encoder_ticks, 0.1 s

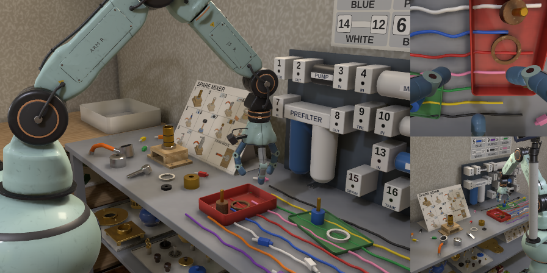R joints 23 32 98 6 42 -80, 463 -200 121, 1 1 -100, 60 80 1, 68, tips 0 -42 146, 36 21 146, -36 21 146. Torso joints 270. Base. Camera -345 -907 547, 63 72 -29, 75 -66 -1
2309,2407,3166,2113,2529,1137,68,0,-42,146,36,21,146,-36,21,146,270,0,0,2048

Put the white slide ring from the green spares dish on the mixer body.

2368,2454,3061,2116,2592,1082,68,0,-42,146,37,21,146,-37,20,146,270,0,0,2048
